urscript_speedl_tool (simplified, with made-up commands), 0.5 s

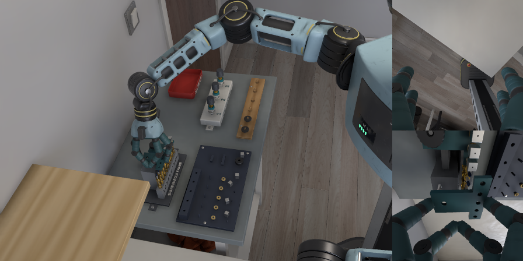R -234 931 766, -6 93 -37, 98 -2 -20, 60, tips 19 -36 130, 19 40 131, -19 5 130, -19 -5 130. L 103 787 252, 0 100 0, -35 0 94, 112, tips 19 66 131, 19 -66 131, -19 -66 131, -19 66 131. Base. Camera 1072, -8 73 68, 99 11 0

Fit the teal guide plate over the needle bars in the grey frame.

right: speedl(in_tool([-0.001, -0.007, 0.009, 0.02, 0.00, 0.03]), a=5)
right: rq_move(152)
right: set_thumb([0.000, 0.000, 0.000])
right: set_index([0.000, 0.000, 0.000])
right: set_middle([0.000, 0.000, 0.000])
right: set_ring([0.000, 0.000, 0.000])
left: speedl(in_tool([-0.001, 0.000, 0.000, 0.00, 0.00, 0.00]), a=5)
left: rq_move(0)
left: set_thumb([0.000, 0.000, 0.000])
left: set_index([0.000, 0.000, 0.000])
left: set_middle([0.000, 0.000, 0.000])
left: set_ring([0.000, 0.000, 0.000])
set_base([0.000, 0.000, 0.000])
